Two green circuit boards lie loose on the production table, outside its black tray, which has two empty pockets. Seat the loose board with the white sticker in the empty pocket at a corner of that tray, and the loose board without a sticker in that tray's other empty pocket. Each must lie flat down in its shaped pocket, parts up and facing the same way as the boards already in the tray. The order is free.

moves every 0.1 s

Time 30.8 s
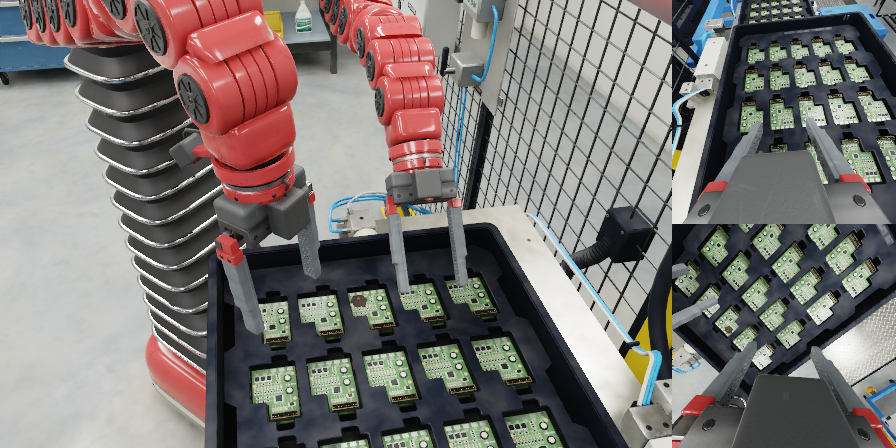C541 R484609344509600498441504420080e444545382 L527628365511570430401500484064e509581463

hold
hold
hold
hold
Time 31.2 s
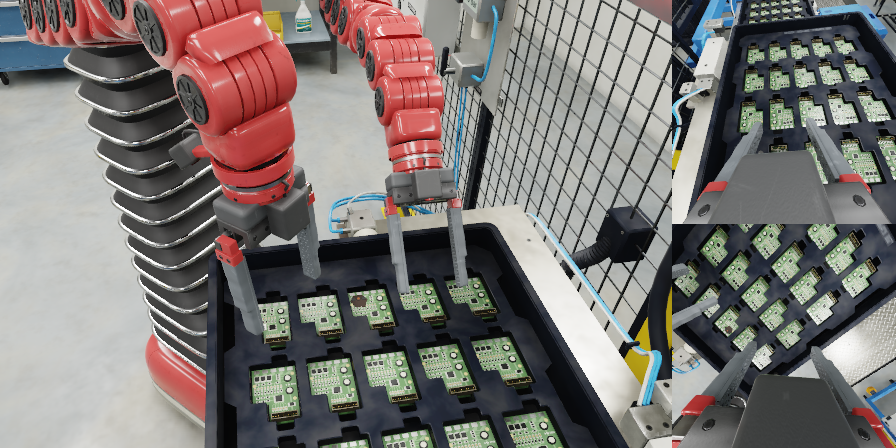C541 R484609344509600498441504420080e444545382 L527629365511570430401500484064e509581463

hold
hold
hold
hold
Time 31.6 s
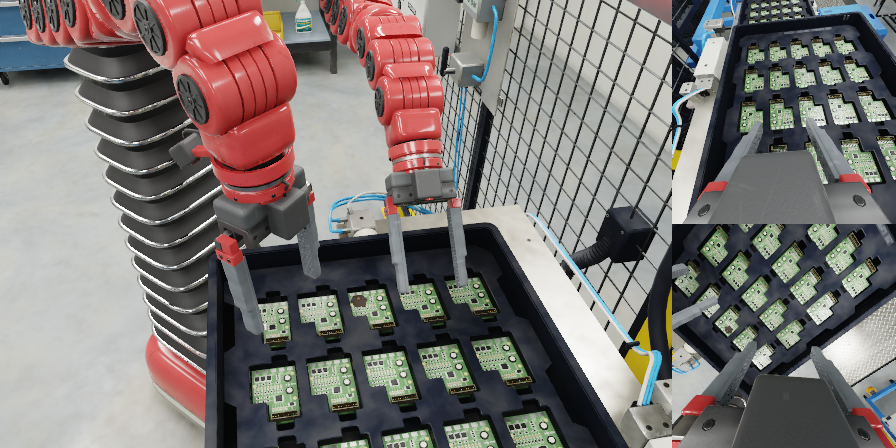C541 R484609344509600498441504420080e444545382 L527628365511570430401500484064e509581463

done
